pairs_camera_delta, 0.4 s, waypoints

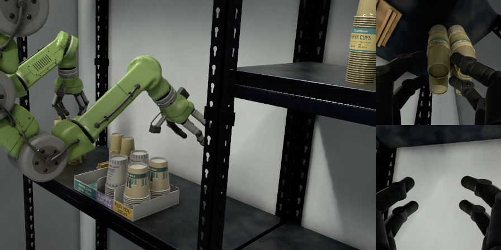R 23 21 1167, 50 58 64, -67 -22 71, 60, tips 19 -38 147, 18 38 147, -18 38 147, -18 -38 147. L -408 -35 1491, -4 88 47, -100 -8 6, 30, tips 18 23 146, 18 -23 146, -18 -23 146, -18 23 147. Base. Camera 1215, 5 -97 -25

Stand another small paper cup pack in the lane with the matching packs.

R: position x=+0 y=+0 z=+0 grip=+1 thumb thumb_x=+0 thumb_y=+0 thumb_z=+0 index index_x=+0 index_y=+0 index_z=+0 middle middle_x=+0 middle_y=+0 middle_z=+0 ring ring_x=+0 ring_y=+0 ring_z=+0 | L: position x=+0 y=+10 z=+28 rotation rx=-10.7 ry=-0.3 rz=+0.3 grip=+1 thumb thumb_x=+0 thumb_y=+0 thumb_z=+0 index index_x=+0 index_y=+0 index_z=+0 middle middle_x=+0 middle_y=-1 middle_z=+0 ring ring_x=+0 ring_y=+0 ring_z=+0 | base forward=+0 left=+0 turn_left=+0.0
